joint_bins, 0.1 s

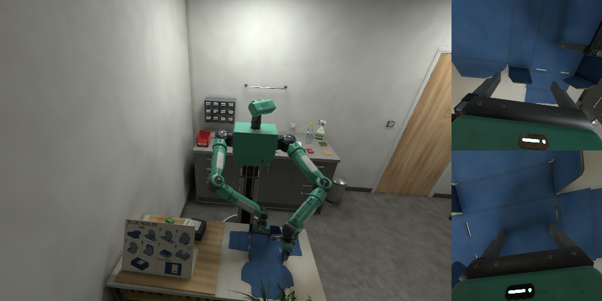R joints 71 2 -115 78 -126 62 -86, 565 76 897, 31 0 -95, 0 -100 0, 96. L joints 69 31 -93 71 81 -77 -48, 648 216 960, -12 1 -99, -99 0 12, 110. Torso joints 852. Base. Camera 1514 -88 2122, -87 -8 -49, -10 99 2

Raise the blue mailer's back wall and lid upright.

128 128 128 128 128 128 128 224 127 128 128 128 127 129 128 255 128 128 128 128
